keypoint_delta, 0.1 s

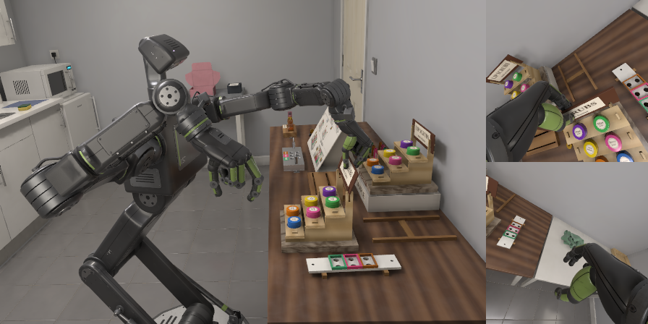R -41 338 736, 0 100 1, 95 0 -33, 57, tips 15 11 124, 24 82 125, 6 83 125, -10 40 66, -22 39 60. L 284 448 1104, -29 96 3, -96 -29 -5, 0, tips 15 -37 124, 23 -50 126, 6 -53 125, -10 -43 56, -22 -42 51. Base. Camera 671, -3 35 94, 100 7 0

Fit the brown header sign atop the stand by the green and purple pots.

R500500500496500501504500499t500500500i500501500m500501500r500500500l501500499 L501502499502500501502500501t503489496i498508497m500504498r500500500l500500500 B500500500
